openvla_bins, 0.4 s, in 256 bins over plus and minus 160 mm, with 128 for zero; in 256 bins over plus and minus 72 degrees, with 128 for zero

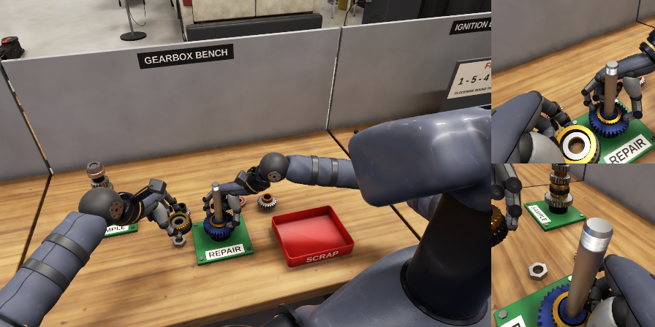R -73 154 904, -27 93 25, -78 -36 51, 38, tips 15 11 114, 15 83 115, 6 44 74, -10 40 66, -21 39 59. L -157 139 788, 49 67 56, 8 60 -79, 33, tips 15 -13 124, 14 -78 125, 7 -44 63, -10 -42 56, -22 -42 51. Camera 1572, -2 -80 -61

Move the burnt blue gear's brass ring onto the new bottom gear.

128 128 128 128 128 128 100 128 128 128 128 128 128 128 128 128 128 128 128 128 128 128 107 194 151 128 128 128 47 127 128 128 128 128 128 128 127 127 128 128 128 128 128 128
